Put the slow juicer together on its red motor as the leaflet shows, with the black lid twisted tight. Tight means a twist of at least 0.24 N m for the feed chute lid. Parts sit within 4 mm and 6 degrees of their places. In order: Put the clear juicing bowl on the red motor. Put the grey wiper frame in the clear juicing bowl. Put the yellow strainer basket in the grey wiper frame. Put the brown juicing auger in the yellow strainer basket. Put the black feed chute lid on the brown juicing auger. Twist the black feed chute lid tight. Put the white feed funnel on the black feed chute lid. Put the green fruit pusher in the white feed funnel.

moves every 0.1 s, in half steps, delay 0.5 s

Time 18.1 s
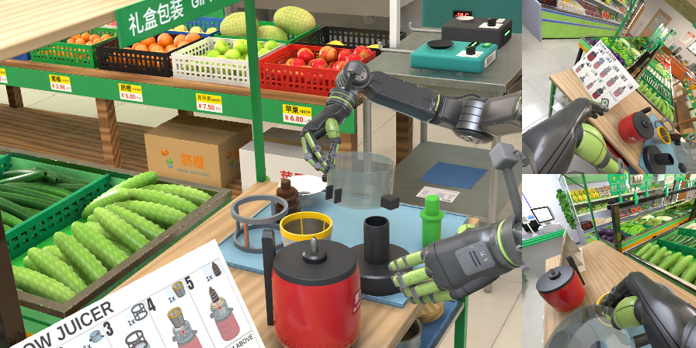C523 R525667644509571431401503490000t514540624i521550625m503550624r488548621l472549609e614664686 L552641498494545589591467523096t515512623i521394624m504394625r487393622l472396602e610678444

R464470397499554496500
R464480396499554496500
R465492400499550496500
R469502409499546496500
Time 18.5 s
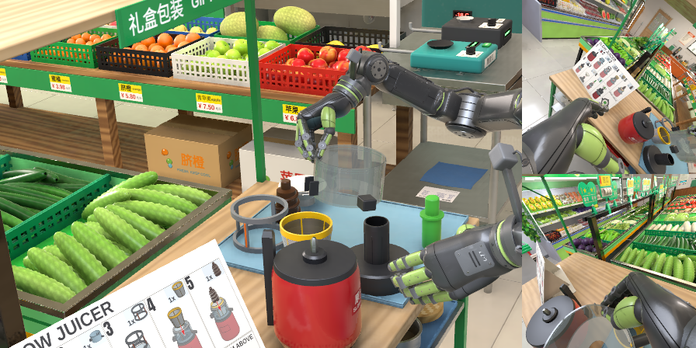C523 R518654624485571432404505527000t515540624i521550625m504551625r488548621l472549609e602661682 L552641498494545589591467523096t515512623i521394624m504394625r487393622l472396602e610678444

R480506434498534498500
R490504463500520500500
R497502487498510498500
R500500498
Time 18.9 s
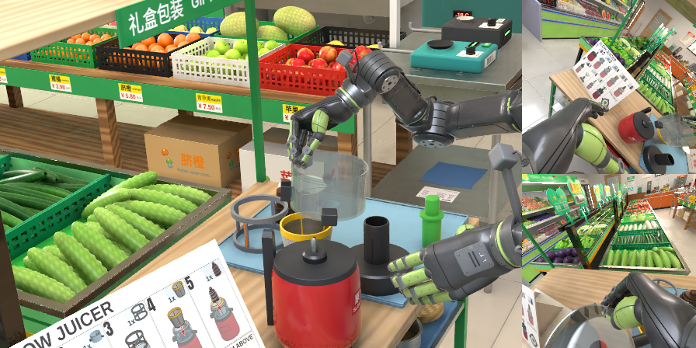C523 R510649605464571440419508558000t515540624i521550625m504551625r488548621l472549609e584660669 L551641498494545589591467523096t515512623i521394624m504394625r487393622l472396602e610678444

R502498502498500500500
hold
hold
hold
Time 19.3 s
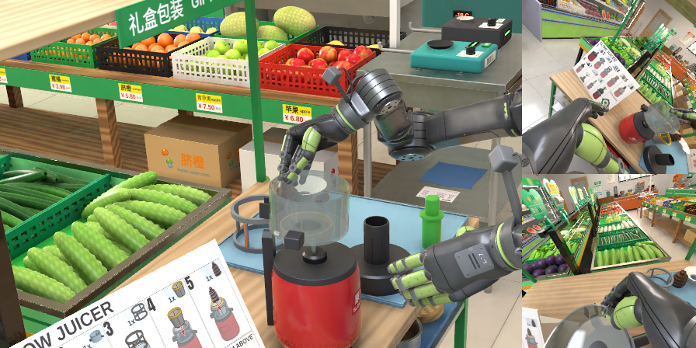C523 R504650590451572451436509577000t515540624i521550625m504551625r488548621l472549609e570659652 L551641497494545589591467523096t515512623i521394624m504394625r487393622l472396602e610678444

hold
hold
hold
hold
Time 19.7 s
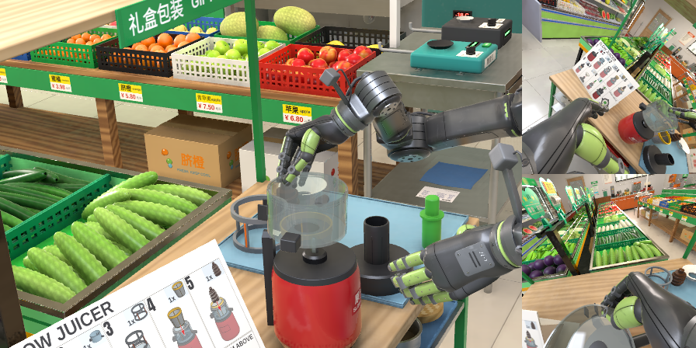C523 R504651590451572451437509577000t515540624i521550625m504551625r488548621l472549609e569659651 L552641497494545589591467523096t515512623i521394624m504394625r487393622l472396602e610678444

R503496505
hold
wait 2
R503498503498496498500
R501500504497490495500
